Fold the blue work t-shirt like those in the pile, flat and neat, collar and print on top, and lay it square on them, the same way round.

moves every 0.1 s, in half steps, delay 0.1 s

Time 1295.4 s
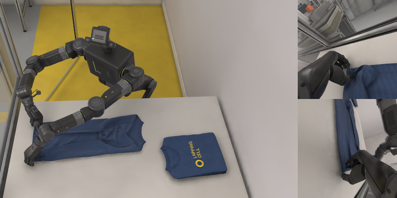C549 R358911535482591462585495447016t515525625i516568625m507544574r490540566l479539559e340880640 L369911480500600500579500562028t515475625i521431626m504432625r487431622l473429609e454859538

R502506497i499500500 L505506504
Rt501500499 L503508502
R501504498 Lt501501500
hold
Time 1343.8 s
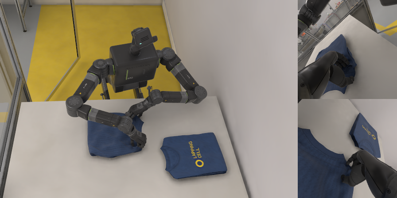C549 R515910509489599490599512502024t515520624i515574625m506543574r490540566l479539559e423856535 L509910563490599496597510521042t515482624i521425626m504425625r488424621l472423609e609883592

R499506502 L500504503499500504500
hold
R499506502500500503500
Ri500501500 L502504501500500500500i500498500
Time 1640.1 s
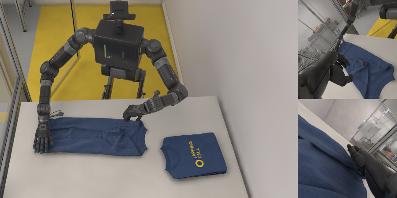C549 R381917505505589455509454412030t556603575i527644597m504653602r482645597l460623585e367877625 L506853516495600501595505468030t515476624i521431625m504430625r487430622l472429609e569844558

R528478503
R548484505t501500500
R570486506500500500500t500500499
R583486505502500501500t499500500
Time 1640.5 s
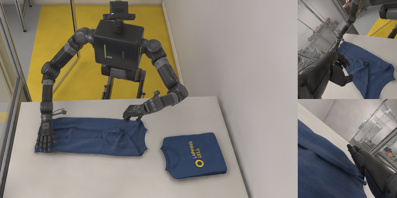C549 R387913506505590456510455411030t557604574i527644597m504653602r482645597l460623585e368879625 L506853516495600501595505468030t515476624i521431625m504430625r487430622l472429609e569844558

R589490507t499500500
R586492508t498501500
R570496506
R549496504t501500500
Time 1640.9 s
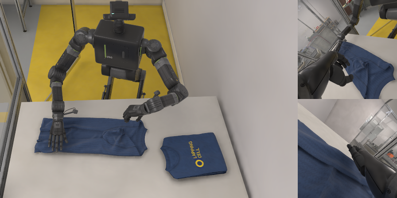C549 R404912507504590456510456411029t555604574i527644597m504653602r482645597l460623585e378887625 L506853516495600501595505468030t515476624i521431625m504430625r487430622l472429609e569844558

R525498503t501500500
hold
R502498501
Rt501500500
hold
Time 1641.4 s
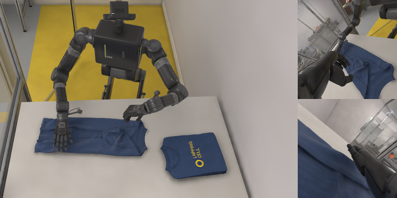C549 R409912507504590456510456411029t556604574i527644597m504653602r482645597l460623585e382889624 L506853516495600501595505468030t515476624i521431625m504430625r487430622l472429609e569844558

R500502503t499500500
R501510506t497501500
R501520508498500499500t496501500
R502528511t499500500
R502532511496500499500
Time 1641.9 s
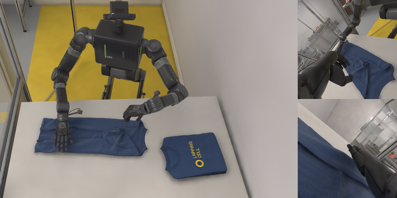C549 R409914507505590456510456411029t554604574i527644597m504653602r482645597l460623585e383890625 L506853516495600501595505468030t515476624i521431625m504430625r487430622l472429609e569844558

R502532511496500499500
R502532511496500499500
R502530511496500499500
R503526510
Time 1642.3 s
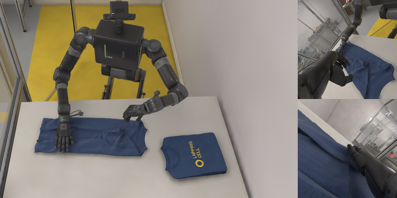C549 R410921509505589454509454412030t555604574i527644597m504653602r482645597l460623585e384892628 L506853516495600501595505468030t515476624i521431625m504430625r487430622l472429609e569844558

R503518507
R501512506498500499500
hold
hold
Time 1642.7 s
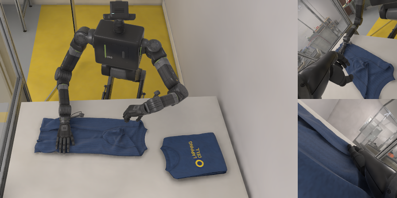C549 R410925510506588453509452413030t555604574i527644597m504653602r482645597l460623585e386893630 L506853516495600501595505468030t515476624i521431625m504430625r487430622l472429609e569844558

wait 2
R500500500
R500504500
R499508502
R499510502
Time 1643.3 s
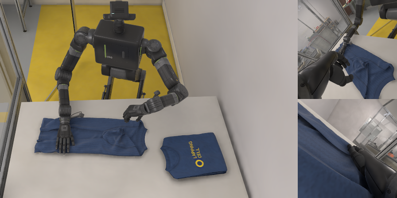C549 R410926510506588452509452413030t555604574i527644597m504653602r482645597l460623585e386894630 L506853516495600501595505468030t515476624i521431625m504430625r487430622l472429609e569844558

R500512503
R500512503
R499510502
R499510502
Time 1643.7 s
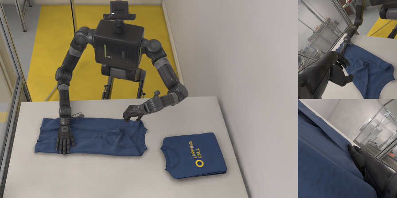C549 R410928510506588452509452413030t555604574i527644597m504653602r482645597l460623585e387894631 L506853516495600501595505468030t515476624i521431625m504430625r487430622l472429609e569844558

R499510502
R499510502
R499512502t500500501
Ri499499500
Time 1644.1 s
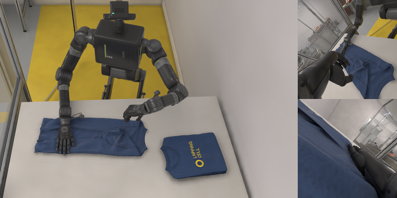C549 R410929510506588452509452413030t555604574i527644597m504654602r482645597l460623585e387894630 L506853516495600501595505468030t515476624i521431625m504430625r487430622l472429609e569844558

hold
hold
Rt500499501
R499508502m501499501
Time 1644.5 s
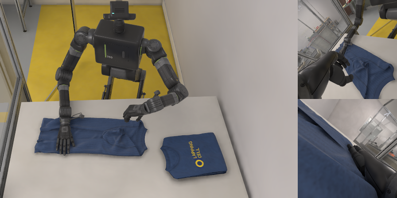C549 R410929510506588452509452413029t556604574i526643596m504654601r482645597l460623585e387894630 L506853516495600501595505468030t515476624i521431625m504430625r487430622l472429609e569844558

R497500500
R497488498502500501500i500500501
R496474495m500500501
R497460493502500501500
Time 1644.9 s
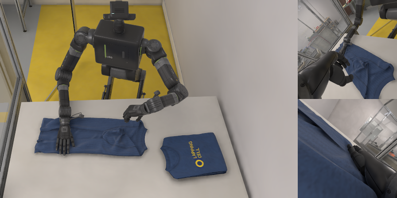C549 R410927510506588453509453412030t556603575i526643597m505653602r483645597l460623585e386894630 L506853516495600501595505468030t515476624i521431625m504430625r487430622l472429609e569844558

R497454493502500501500t500501500m499500500
R497452493503500502500m500501498
R496452492504500501500m500502497
R497458493m500503497
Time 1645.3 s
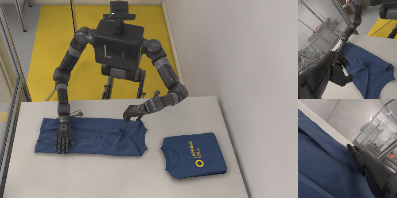C549 R409919508505589455510455411029t557603575i526643597m504652605r483645597l460623585e384892627 L506853516495600501595505468030t515476624i521431625m504430625r487430622l472429609e569844558

R496466495502500501500t501500500
R498476499502500501500t500500499
Rt499500500m500501498
R500494500t499500500m500500499
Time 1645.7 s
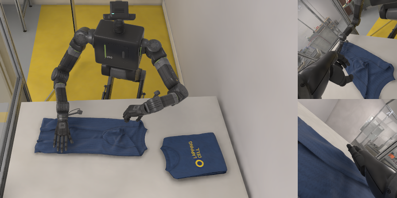C549 R409913507504590456510456411030t557603574i526643597m504654601r483645597l460623585e382890625 L506853516495600501595505468030t515476624i521431625m504430625r487430622l472429609e569844558

Rt498501500m500499501
Rt499501500m500499501
hold
Rt501499500e482488497
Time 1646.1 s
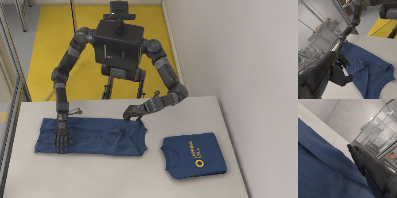C549 R409913507504590456510456411029t555604574i526643597m504653602r483645597l460623585e382889624 L506853516495600501595505468030t515476624i521431625m504430625r487430622l472429609e569844558

Rt501500500e460470491
Rt500499500e448458487
Rt499500500e450454484
Re454452482
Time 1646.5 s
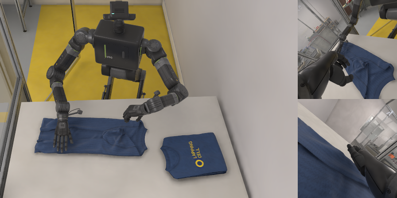C549 R409913507504590456510456411029t556604574i526643597m504653602r483645597l460623585e376885623 L506853516495600501595505468030t515476624i521431625m504430625r487430622l472429609e569844558

Re457450481
Re461450479
Re466452478
Rt501500500e469452478
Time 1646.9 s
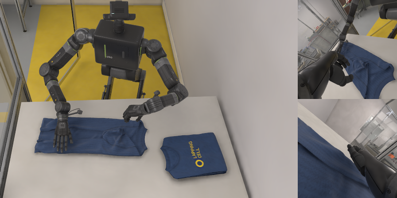C549 R409913507504590456510456411029t555604574i526643597m504653602r483645597l460623585e368875619 L506853516495600501595505468030t515476624i521431625m504430625r487430622l472429609e569844558

Re478462482
hold
hold
hold
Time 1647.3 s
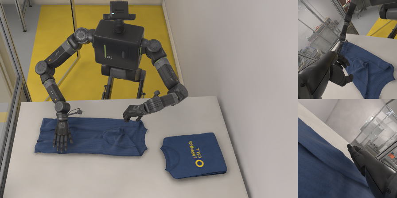C549 R409913507504590456510456411029t556604574i526643597m504653602r483645597l460623585e363868616 L506853516495600501595505468030t515476624i521431625m504430625r487430622l472429609e569844558

R495496504
R487496508
R481496513498500499500
R472498519
R456500527497500500500
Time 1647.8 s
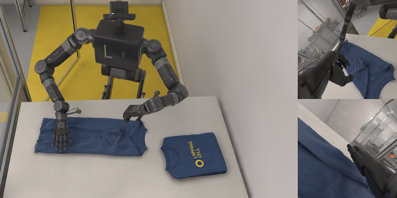C549 R407913508505590456510456411029t556604574i526643597m504653602r483645597l460623585e362868618 L506853516495600501595505468030t515476624i521431625m504430625r487430622l472429609e569844558

R440502535
R424504544498500499500
R415508549498500499500
R423510545
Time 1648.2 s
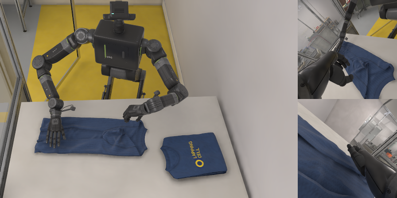C549 R395914514505589455510455411029t556604574i526643597m504653602r483645597l460623585e356865626 L506853516495600501595505468030t515476624i521431625m504430625r487430622l472429609e569844558

R436514537
R454524526498502499500
R473538517
R487546511
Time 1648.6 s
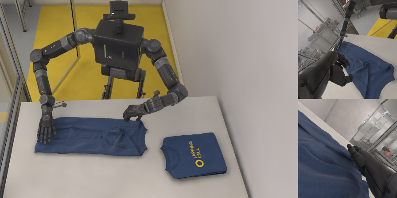C549 R382917522505589454509454412029t556604574i526643597m504653602r482645597l460623585e352862636 L506853516495600501595505468030t515476624i521431625m504430625r487430622l472429609e569844558

R490546507499500502500
R494538505
R500526503
R502512501
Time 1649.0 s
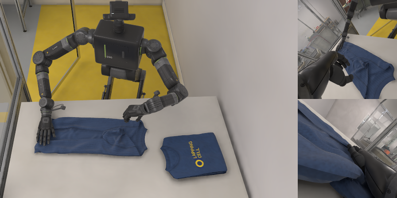C549 R379926523505588453509453412029t556604574i526643597m504653602r483645597l460623585e355868638 L506853516495600501595505468030t515476624i521431625m504430625r487430622l472429609e569844558

Rt499500500
Ri501500500
hold
Ri501500500
hold
Rt501500500r500499501
R504488501500498500500
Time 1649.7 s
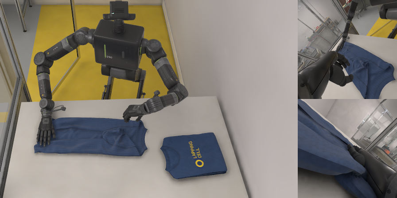C549 R379928523505588453509453412030t555604574i527644597m504653602r482645597l460623585e356869638 L506853516495600501595505468030t515476624i521431625m504430625r487430622l472429609e569844558

R507466500500494500500
R514450498500492500500
R521446495500492500500
R528456496500492500500
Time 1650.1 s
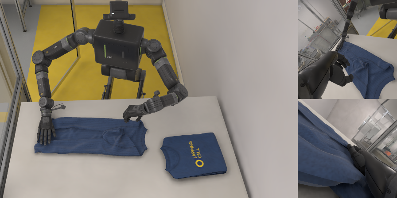C549 R381923523506588453512453413030t556604574i527644597m504653602r482644598l460623585e354865637 L506853516495600501595505468030t515476624i521431625m504430625r487430622l472429609e569844558

R534468495500492500500e488474482
R546480491500492500500
R558488488500492500500
R575494485500492500500
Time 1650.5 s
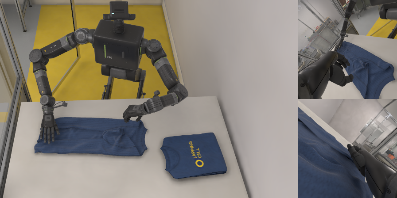C549 R387916521508588454517453413030t556604574i527644597m504653602r482644598l460623585e351860633 L506853516495600501595505468030t515476624i521431625m504430625r487430622l472429609e569844558

R593496481500492500500
R607498479500492500500
R614498476498492499500
R608498477498492499500e542528449
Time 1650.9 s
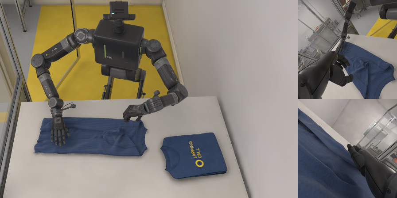C549 R405916517511588455521453414030t556604574i527644597m504653602r482644598l460623585e356865626 L506853516495600501595505468030t515476624i521431625m504430625r487430622l472429609e569844557

R596496480500492500500e538518451
R576496484500492500500
R554502490500492500500
R536510494500492500500
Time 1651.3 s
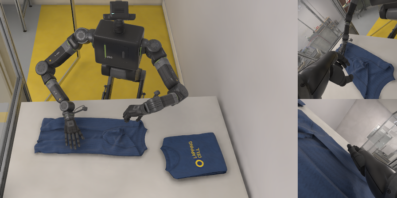C549 R424916513514588455526453416030t556604574i527644597m504653602r482644598l460623585e364869616 L506853516495600501595505468030t515476624i521431625m504430625r487430622l472429609e569844558

R527522497500492500500
R520534497500492500500
R517540497498494499500
R511536498498496499500
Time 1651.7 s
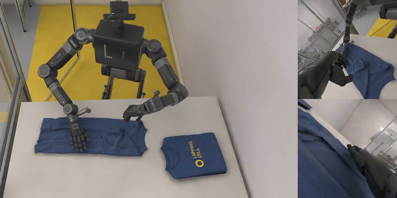C549 R431920512516589456531454417030t556604574i527644597m504653602r482644598l460623585e368872613 L506853516495600501595505468030t515476624i521431625m504430625r487430622l472429609e569844558

R507530500
R502520501
R500516503
R500510503
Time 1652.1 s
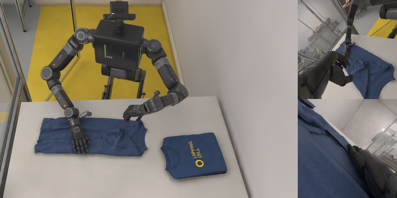C549 R432927511517588456532453418030t556604574i527644597m504653602r482644598l460623585e371876614 L506853516495600501595505468030t515476624i521431625m504430625r487430622l472429609e569844558

hold
R499500502
Ri499500500
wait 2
R502470501500496500500i500499501
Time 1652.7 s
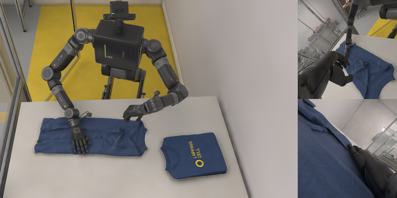C549 R432928511517588456532453418030t556604574i526644596m504653602r483644598l460623585e372877614 L506853516495600501595505468030t515476624i521431625m504430625r487430622l472429609e569844558

R507442500500494500500
R513432499500492500500
R519446501502494501500
R524466500502494501500
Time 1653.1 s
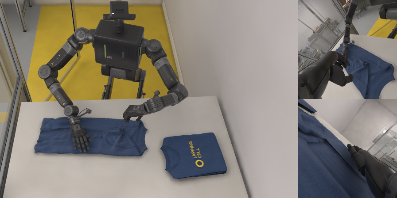C549 R434919511519588457535453419029t556604574i526643597m504653602r482644598l460623585e369871611 L506853516495600501595505468030t515476624i521431625m504430625r487430622l472429609e569844558

R533484499500492500500
R546494498500492500500
R556498498500492500500e526504472
R561498497500492500500e528504471
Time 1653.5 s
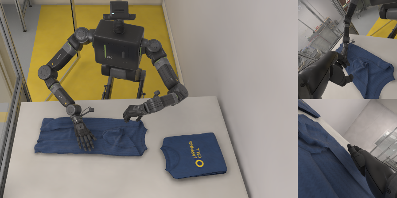C549 R442916511520589458539454421029t556604574i526643597m504653602r482644598l460623585e369868607 L506853516495600501595505468030t515476624i521431625m504430625r487430622l472429609e569844558

R558498498500494500500e529506474
R544500500500494500500e522504479
R530506499500494500500
R517522500498492499500
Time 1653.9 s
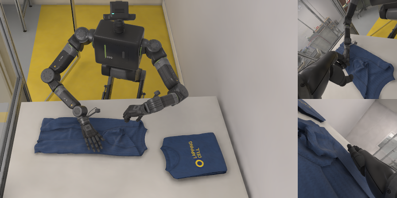C549 R452917510522589460543454422029t556604574i526643597m504653602r482644598l460623585e375869602 L506853516495600501595505468030t515476624i521431625m504430625r487430622l472429609e569844558

R513538502498492499500
R508548503
R504544501500498500500
R502534501
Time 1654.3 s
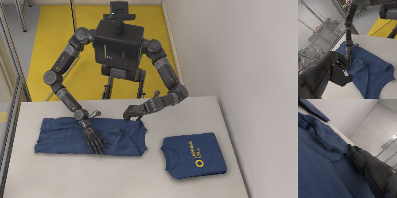C549 R455924510524588460546453424029t556604574i526643597m504653602r482644598l460623585e378872602 L506853516495600501595505468030t515476624i521431625m504430625r487430622l472429609e569844558

R499522502
hold
R500498503
R503470502500498500500
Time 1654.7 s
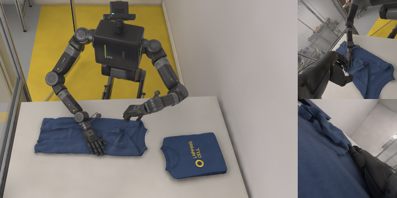C549 R455928510524588460546453425029t556604574i526643597m504653602r482644598l460623585e381875602 L506853516495600501595505468030t515476624i521431625m504430625r487430622l472429609e569844558

R507444500
R513434499500496500500
R517446500
R526468499500496500500
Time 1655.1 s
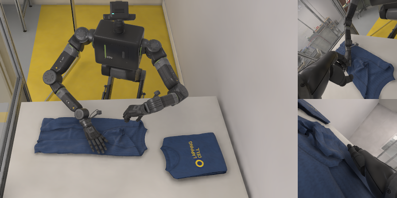C549 R457919510525588461548453425029t556604574i526643597m504653602r482644598l460623585e378870600 L506853516495600501595505468030t515476624i521431625m504430625r487430622l472429609e569844558

R536484499500496500500
R548496498500496500500
R560498496e540504475
R564498497500496500500e544506473
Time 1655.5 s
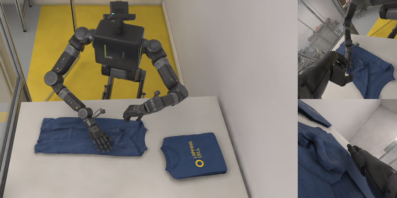C549 R465916509526589462549454426029t556604574i526643597m504653602r482644598l460623585e381869596 L506853516495600501595505468030t515476624i521431625m504430625r487430622l472429609e569844558

R560496496e544506477
R546500498500496500500e535508483
R533504499e528506488
R522522501498496499500
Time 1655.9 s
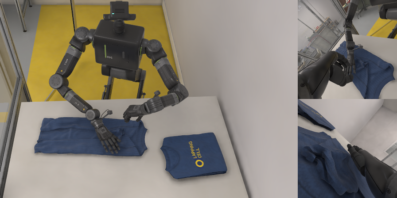C549 R476917508527589462551454427029t556604574i526643597m504653602r482644598l460623585e389870592 L507853516495600501595505468030t515476624i521431625m504430625r487430622l472429609e569844558

R514538501
R509548501500498500500
R503544502
R502532501
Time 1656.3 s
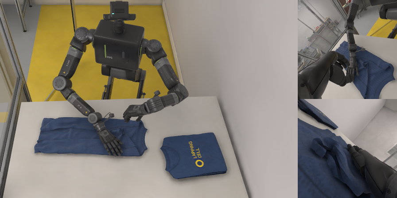C549 R479924508527589463552454428029t556604574i526643597m504653602r482644598l460623585e394873592 L506853516495600501595505468030t515476624i521431625m504430625r487430622l472429609e569844558

R499522502
R499510502
hold
hold
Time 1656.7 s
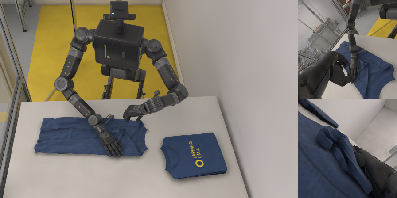C549 R479928508528588463552453429029t556604574i526643597m504653602r482644598l460623585e396876593 L506853516495600501595505468030t515476624i521431625m504430625r487430622l472429609e569844558

R500470507499502502500
R501438513499504502500i501500500
R502420521498506499500t500500501
R499432529500506500500e473484500
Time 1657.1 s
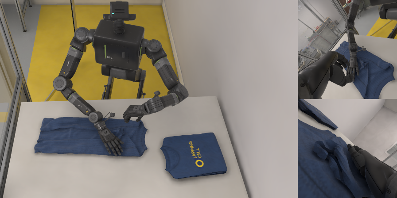C549 R479921509527589462551453428029t556604574i527643597m504653602r482644598l460623585e394875593 L506853515495600501595505468030t515476624i521431625m504430625r487430622l472429609e569844558

R500454537500506500500e480496508
R502476546500506500500t501500500
R504492562500506500500t500500499
R504496580500506500500t501500500
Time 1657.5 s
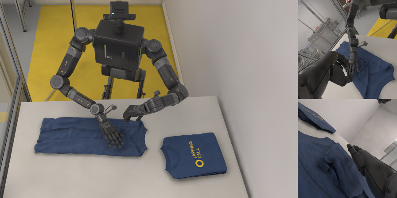C549 R480913517525588461548453425030t557603575i527643597m504653602r482644598l460623585e389874595 L506853516495600501595505468030t515476624i521431625m504430625r487430622l472429609e569844558

R505498592500506500500t499500500
R506498598500506500500t499501500e488536553
R506498591500506500500e492530549
R504500577499506502500e497526542
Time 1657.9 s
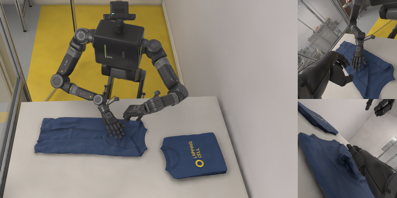C549 R481913535524588459544453424030t557603574i527643597m504653602r482644598l460623585e387882606 L506853516495600501595505468030t515476624i521431625m504430625r487430622l472429609e569844558

R503510554499506502500
R501524536500506500500
R502542524500506500500t499500500
R500558520500506500500
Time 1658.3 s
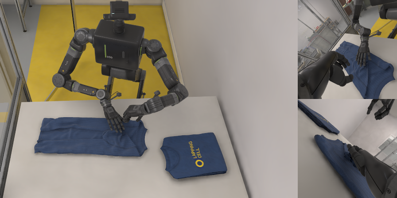C549 R481916544521588458541453422029t556604574i527643597m504653602r482644598l460623585e387887613 L506853516495600501595505468030t515476624i521431625m504430625r487430622l472429609e569844558

R499558514
R499548509e506512519
R498532503
R498522503
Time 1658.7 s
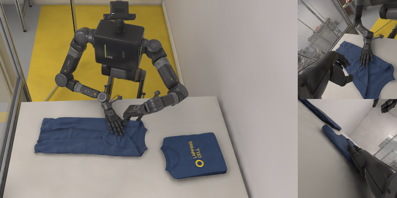C549 R482927547520588458539453421029t555604574i527643597m504653602r482644598l460623585e390892620 L506853516495600501595505468030t515476624i521431625m504430625r487430622l472429609e569844558

Ri499500500
hold
R499504502i499499501
hold
Ri500499502m500499502
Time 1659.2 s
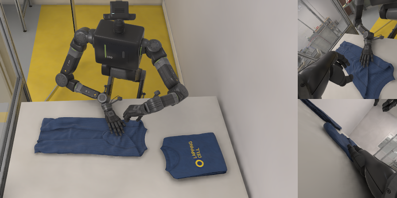C549 R482928547521588457539452421030t555604574i527644596m504654601r482645597l460623585e390892621 L506853516495600501595505468030t515476624i521431625m504430625r487430622l472429609e569844558

Rt501500501
Ri500498502
hold
Rt501499500
